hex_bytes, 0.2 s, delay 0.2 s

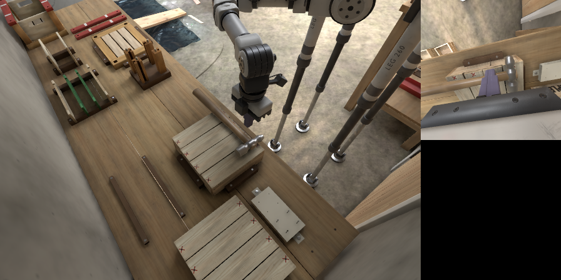R 76 574 429, -1 100 -1, 60 0 -80, 0. Base. Camera 686, -6 84 54, 100 7 0

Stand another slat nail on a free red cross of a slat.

7FA7FE912800800800E1B800800800
